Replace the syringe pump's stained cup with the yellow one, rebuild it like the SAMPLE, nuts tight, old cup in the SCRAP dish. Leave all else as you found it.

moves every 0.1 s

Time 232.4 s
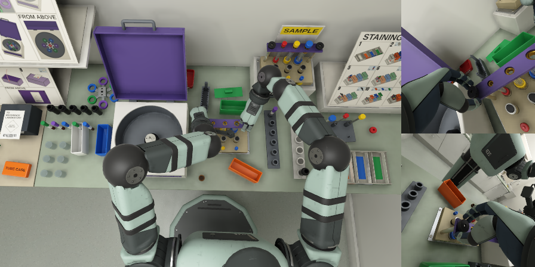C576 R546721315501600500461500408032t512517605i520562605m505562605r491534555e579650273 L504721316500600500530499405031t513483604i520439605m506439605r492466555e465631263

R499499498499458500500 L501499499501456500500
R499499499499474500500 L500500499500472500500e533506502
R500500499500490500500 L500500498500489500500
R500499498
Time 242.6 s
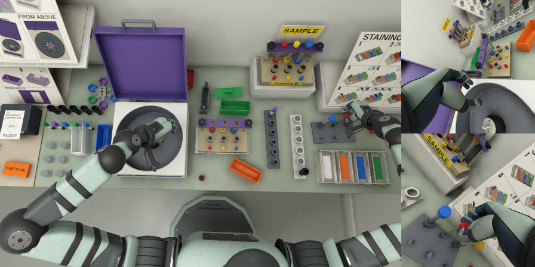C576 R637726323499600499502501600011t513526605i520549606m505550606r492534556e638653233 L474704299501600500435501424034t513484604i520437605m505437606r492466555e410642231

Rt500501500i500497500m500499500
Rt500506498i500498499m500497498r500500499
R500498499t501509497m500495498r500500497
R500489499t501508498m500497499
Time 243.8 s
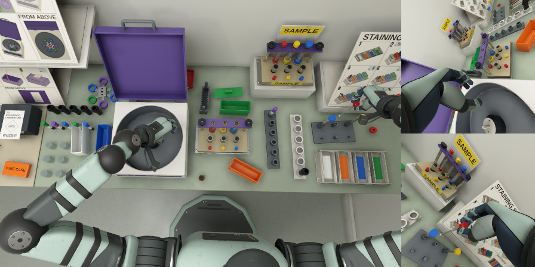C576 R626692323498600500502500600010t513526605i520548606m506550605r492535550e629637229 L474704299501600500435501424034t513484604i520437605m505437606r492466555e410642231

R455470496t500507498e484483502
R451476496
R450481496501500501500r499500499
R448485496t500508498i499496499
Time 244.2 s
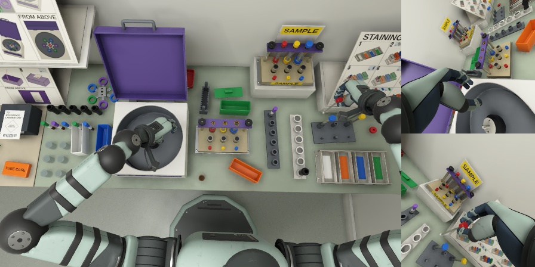C576 R605681321498600500502500600010t513527605i520548606m506550605r492535550e622630229 L474704299501600500435501424034t513484604i520437605m505437606r492466555e410642231

R447489496r500501499
R447492496
R447495496501500501500
R446498496
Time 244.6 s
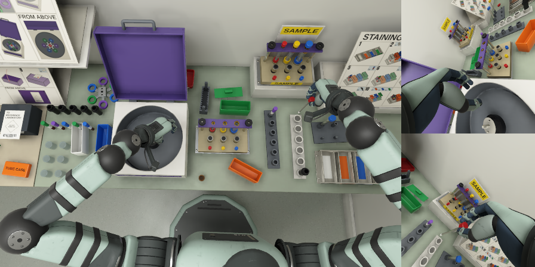C576 R582677320498600502502499600010t513527605i520548606m506550605r492536549e613623232 L474704299501600500435501424034t513484604i520437605m505437606r492466555e410642231

R446500496
R447501496501500501500e473493515
R447503496
R448506496
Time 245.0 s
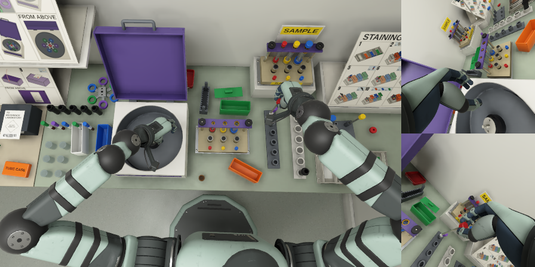C576 R558678318497600503502498600010t513527605i520548606m506550605r492536549e600619237 L474704299501600500435501424034t513484604i520437605m505437606r492466555e410642231

R448507496501499501500
R448509496
R448511496501500501500
R449513496
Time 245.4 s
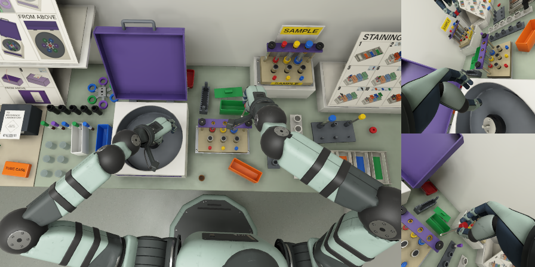C576 R535682317496600504502496600010t513527605i520548606m506550605r492536549e584618243 L474704299501600500435501424034t513484604i520437605m505437606r492466555e410642231

R452516496
R458519496
R467520497
R481518498
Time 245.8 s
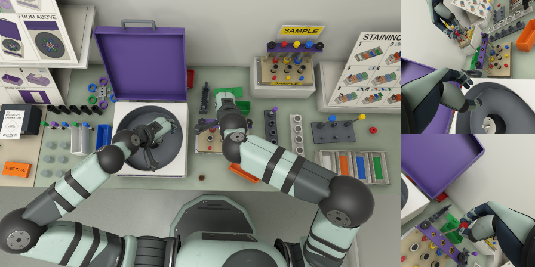C576 R516690316496600504502496600010t513527605i520548606m506550605r492536549e568621247 L474704299501600500435501424034t513484604i520437605m505437606r492466555e410642231

R494515498
R501508499
R502503499t502508498r500500499
hold
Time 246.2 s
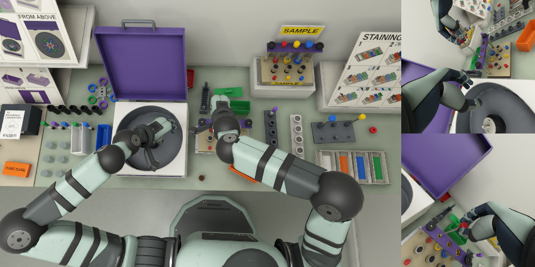C576 R514695316496600504502496600010t513527605i520548606m506550605r492536548e566622249 L474704299501600500435501424034t513484604i520437605m505437606r492466555e411642231

hold
hold
hold
R502499499
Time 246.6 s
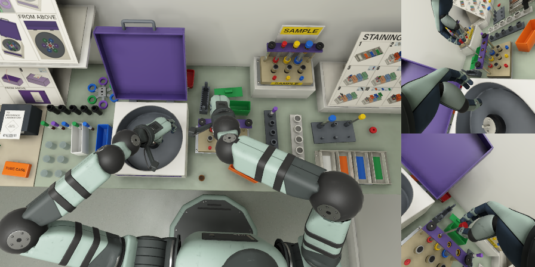C576 R514695316496600504502496600010t514527605i520548606m506550605r492536548e566622249 L474704299501600500435501424034t513484604i520437605m505437606r492466555e410642231

R503499499
hold
hold
hold
R501501498
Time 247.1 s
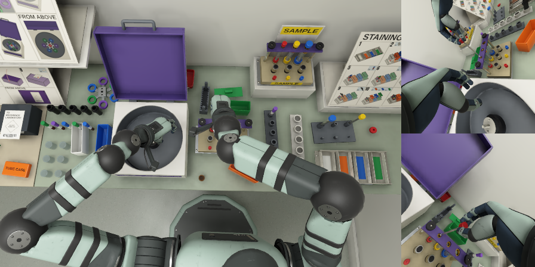C576 R515695316496600504502496600010t514527605i520548606m506550605r492536548e567622249 L474704299501600500435501424034t513484604i520437605m505437606r492466555e410642231

R501503497
R501504498
R501504499
R501504499
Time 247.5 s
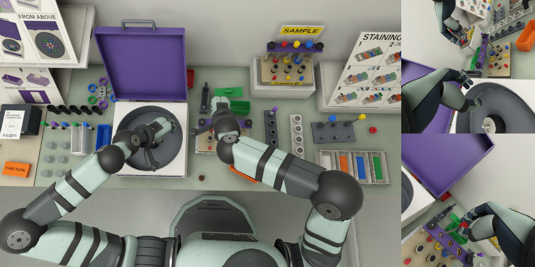C576 R515697315496600504502496600010t514527605i520548606m506550605r492536548e567623250 L474704299501600500435501424034t513484604i520437605m505437606r492466555e410642231

R501503498
R501502498t500508498
R501501499
hold
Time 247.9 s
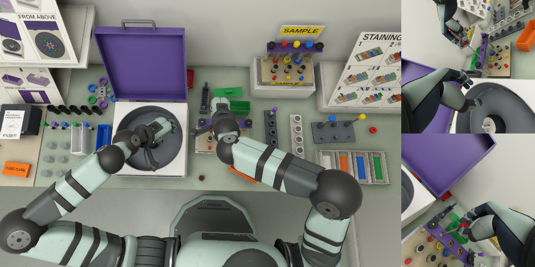C576 R515698315496600504502496600010t514527605i520548606m506550605r492536548e567623250 L474704299501600500435501424034t513484604i520437605m505437606r492466555e410642231

hold
hold
R501503498
R501508498501500500500
R501514498e500507509
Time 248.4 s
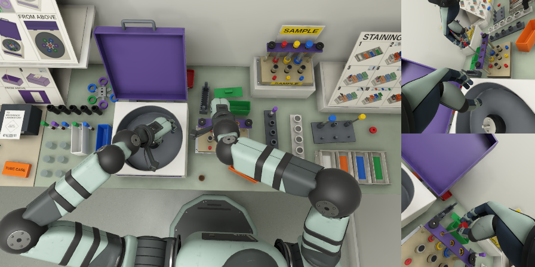C576 R515700315496600505502495600010t514527605i520548606m506550605r492536548e566624251 L474704299501600500435501424034t513484604i520437605m505437606r492466555e410642231

R501519499
R501525499
R501529499
R501529498
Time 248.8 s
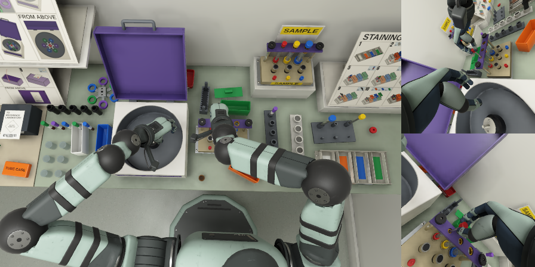C576 R515712315496600505502495600010t514527605i520548606m506550605r492536548e565628256 L474704299501600500435501424034t513484604i520437605m505437606r492466555e410642231

R501526499
R501519499
R501512499
R501505499
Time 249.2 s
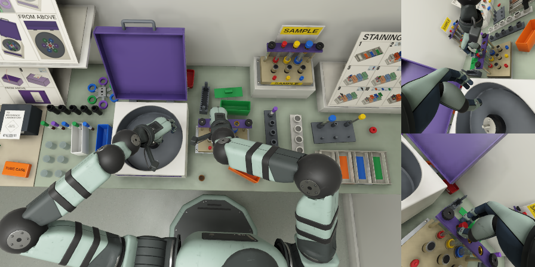C576 R515719315496600505502495600010t514527605i520548606m506550605r492536548e563632259 L474704299501600500435501424034t513484604i520437605m505437606r492466555e410642231

hold
R501500498
hold
Rt500506498i499497498m499498499
Rt500502500i500499500m500499500
Rt500499500i500501500m500501500
hold
